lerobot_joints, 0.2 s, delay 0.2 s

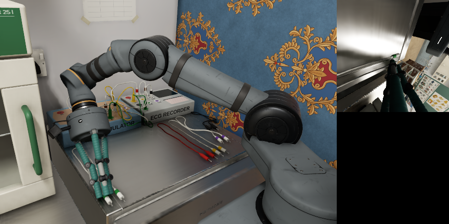R joints 31 -62 64 57 -13 118 24, 409 205 20, -69 10 -72, -48 -81 35, 14. Torso joints 698. Camera -55 392 451, 72 -56 -41, -60 -80 5
{"j1.pos": 30.7, "j2.pos": -62.1, "j3.pos": 63.9, "j4.pos": 56.9, "j5.pos": -13.0, "j6.pos": 117.6, "j7.pos": 23.9, "grip.pos": 11, "t1.pos": 698.0}

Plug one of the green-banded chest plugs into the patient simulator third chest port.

{"j1.pos": 31.4, "j2.pos": -63.1, "j3.pos": 62.3, "j4.pos": 57.5, "j5.pos": -13.6, "j6.pos": 117.0, "j7.pos": 25.0, "grip.pos": 0, "t1.pos": 698.0}
